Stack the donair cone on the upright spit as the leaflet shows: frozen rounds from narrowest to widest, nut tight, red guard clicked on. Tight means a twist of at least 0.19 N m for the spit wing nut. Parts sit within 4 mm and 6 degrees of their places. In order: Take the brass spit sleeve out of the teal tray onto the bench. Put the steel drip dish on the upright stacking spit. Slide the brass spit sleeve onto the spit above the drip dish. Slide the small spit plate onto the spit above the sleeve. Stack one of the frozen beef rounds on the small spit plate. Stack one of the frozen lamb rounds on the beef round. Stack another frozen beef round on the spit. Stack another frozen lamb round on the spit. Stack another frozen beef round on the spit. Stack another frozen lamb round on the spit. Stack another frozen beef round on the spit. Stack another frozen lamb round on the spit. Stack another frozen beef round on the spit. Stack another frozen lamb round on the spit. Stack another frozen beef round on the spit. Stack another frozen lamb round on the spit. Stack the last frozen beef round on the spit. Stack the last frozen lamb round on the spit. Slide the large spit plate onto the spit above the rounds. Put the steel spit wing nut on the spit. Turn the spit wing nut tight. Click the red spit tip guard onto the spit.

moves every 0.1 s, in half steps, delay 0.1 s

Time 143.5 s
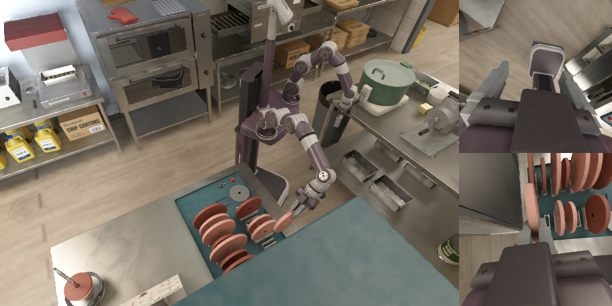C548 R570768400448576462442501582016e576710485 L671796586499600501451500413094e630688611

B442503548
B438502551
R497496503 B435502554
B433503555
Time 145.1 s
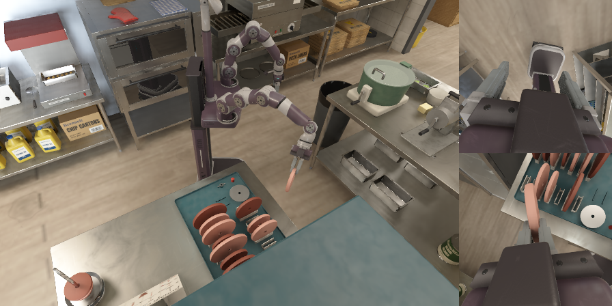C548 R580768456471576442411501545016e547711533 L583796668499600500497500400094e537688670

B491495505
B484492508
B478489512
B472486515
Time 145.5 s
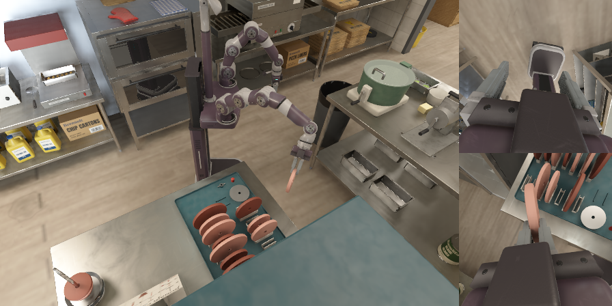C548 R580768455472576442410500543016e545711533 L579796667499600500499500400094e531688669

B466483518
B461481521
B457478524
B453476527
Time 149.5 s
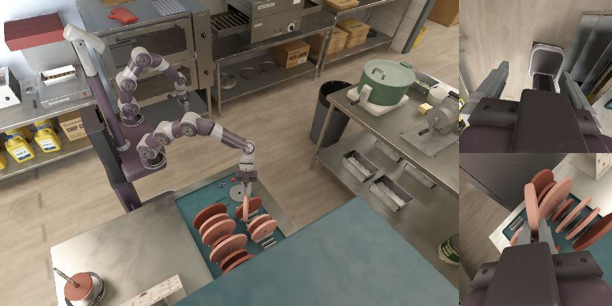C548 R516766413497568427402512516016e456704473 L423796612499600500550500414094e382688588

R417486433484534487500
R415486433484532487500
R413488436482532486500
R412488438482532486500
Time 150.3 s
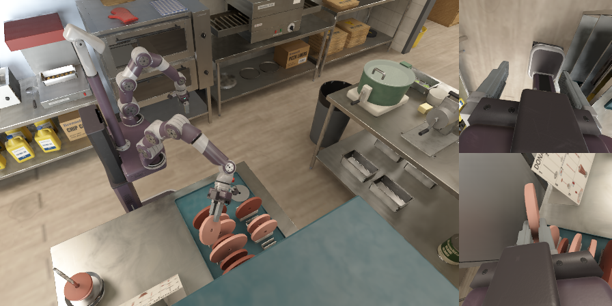C548 R478763384472552420425540552016e444698461 L423796612499600500550500414094e382688588

R404488446480530487500
R402486449478530487500
R399486452479530489500
R399486454477530489500
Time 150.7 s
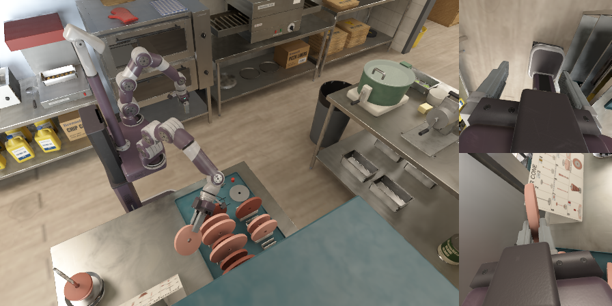C548 R458761372458544420443555561016e438698455 L423796612499600500550500414094e382688588

R397488454477530489500
R396488457477528489500
R393486460475528490500
R391486462475528490500
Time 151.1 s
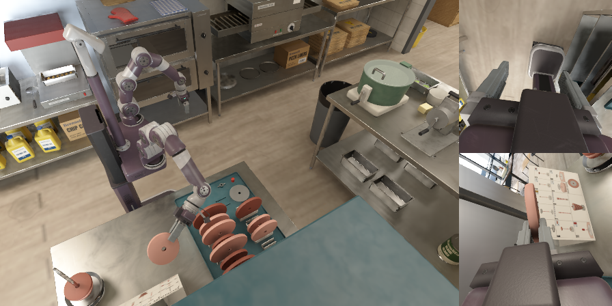C548 R438759363446536424459568561016e434699450 L423796612499600500550500414094e382688588

R392488464475528490500
R390488466473526492500
R389488469473526492500
R390488473473526492500
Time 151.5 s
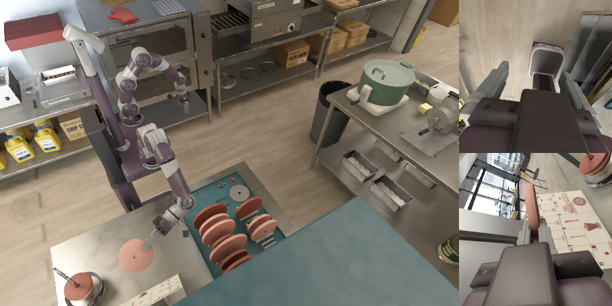C548 R412757354432525431479583552016e425701442 L423796612499600500550500414094e382688588

R388488475474524494500
R389486477472524495500
R387488479472524495500
R388488481472522497500
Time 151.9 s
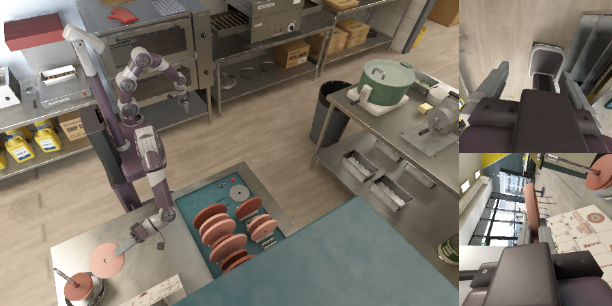C548 R388755348421516441491592537016e416705434 L423796612499600500550500414094e382688588

R389488485472520497500
R388488490472518497500
R386488492473518499500
R386488492473518499500
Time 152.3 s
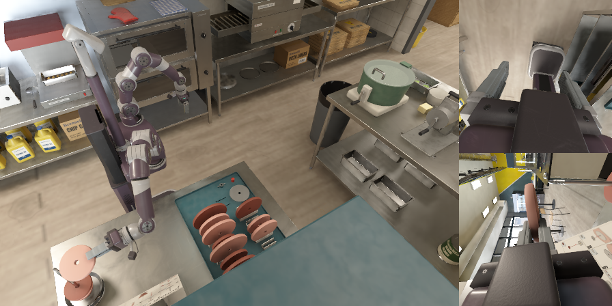C548 R366753345414509449498598521016e409708430 L423796612499600500550500414094e382688588

R389490494473516499500
R398498497473514499500
R434522500482510501500
R472542503
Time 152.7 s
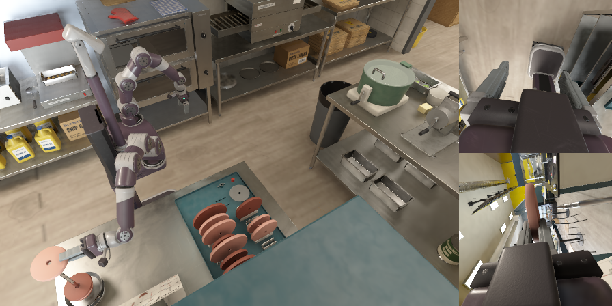C548 R344752343409502459501600502016e398713425 L423796611499600500550500414094e382688588

R495532503
R500510502498500500500
hold
hold
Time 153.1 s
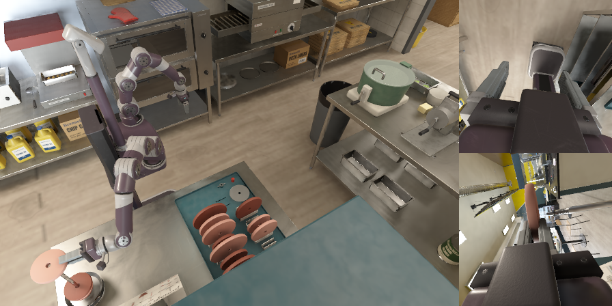C548 R342758343409501460500600500016e397719422 L423796611499600500550500414094e382688588

hold
hold
R501496504
R503496505
hold
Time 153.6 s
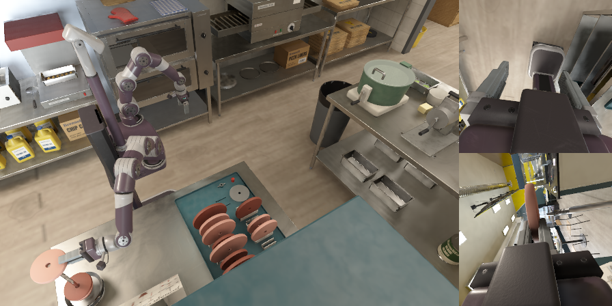C548 R342758343409501460500600500016e397718422 L423796611499600500550500414094e382688588

hold
hold
R500514502
R502532501
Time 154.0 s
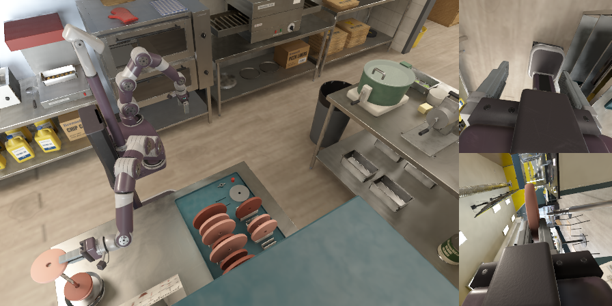C548 R342760343408501460501600500016e397719421 L423796612499600500550500414094e382688588

R502542501
R500550502500500500500
R501568504
R501586504
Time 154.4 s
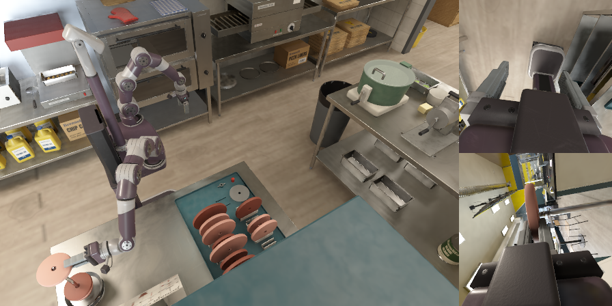C548 R343770343408501460501600500016e397724419 L423796611499600500550500414094e382688588

R501598504
R501600504
R501600506
R501596506
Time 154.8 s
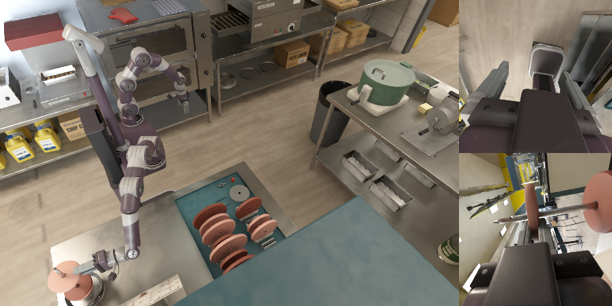C548 R343791343408501460501600500016e397740414 L423796611499600500550500414094e382688588

R500584506501498496500
R501570506504500491500
R501556506505500488500
R501542506505500488500
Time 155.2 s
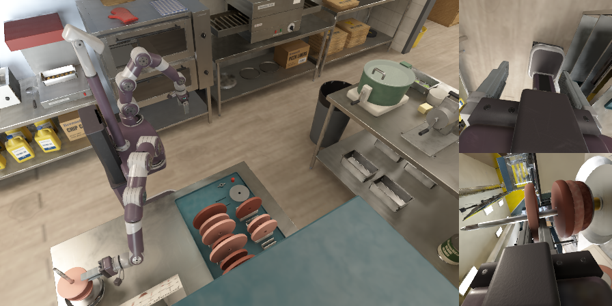C548 R343809343409505460505600502016e397755412 L423796611499600500550500414094e382688588

R501522506
R501506506501502498500
hold
hold
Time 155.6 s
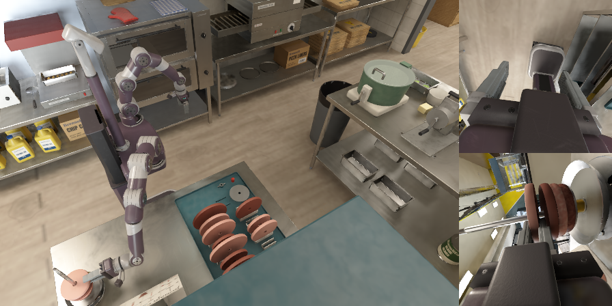C548 R342814343409510459509599504016e397758412 L423796611499600500550500414094e382688588

R502496508500502500510
R502496508500502500506
hold
hold
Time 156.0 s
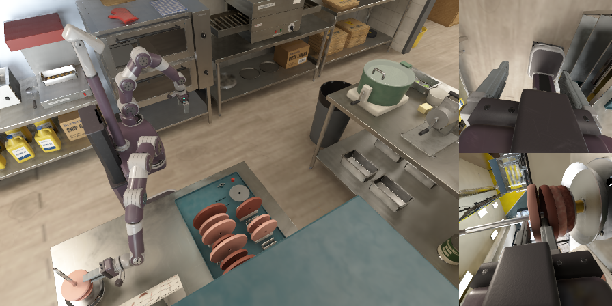C548 R343814343409510460509599504022e397758412 L423796612499600500550500414094e382688588

R512498505
R533496516
R554488525500500500508
R570472532
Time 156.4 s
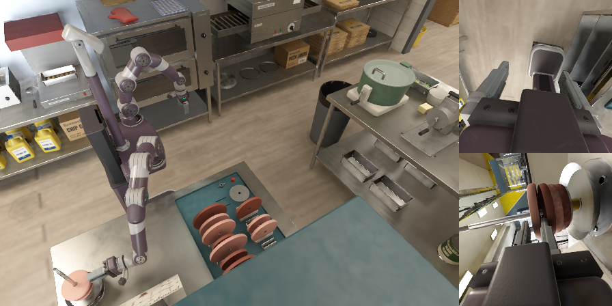C548 R349814346409510460509599504024e401755413 L423796611499600500550500414094e382688588

R571466525499492504500
R560472509495480512500
R549482498494472516500
R544488493494470518500
